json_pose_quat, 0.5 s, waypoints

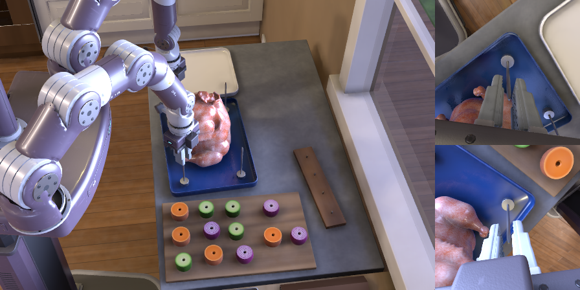R 302 197 932, 0 1 -100, -55 -83 -1, 16. L 239 458 924, 1 1 -100, 56 83 1, 16. Base. Camera 465 -837 2195, -4 65 -76, 100 7 0
{"right": {"position": [0.302, 0.197, 0.932], "rotation": [0.003, -0.957, 0.289, 0.000], "gripper": 0.016}, "left": {"position": [0.239, 0.458, 0.924], "rotation": [0.001, 0.290, 0.957, 0.006], "gripper": 0.016}, "base": [0.000, 0.000, 0.000]}

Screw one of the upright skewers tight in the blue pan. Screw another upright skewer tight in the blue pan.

{"right": {"position": [0.302, 0.198, 0.932], "rotation": [0.004, -0.967, -0.256, -0.002]}, "left": {"position": [0.239, 0.460, 0.924], "rotation": [0.002, -0.250, 0.968, 0.005]}}
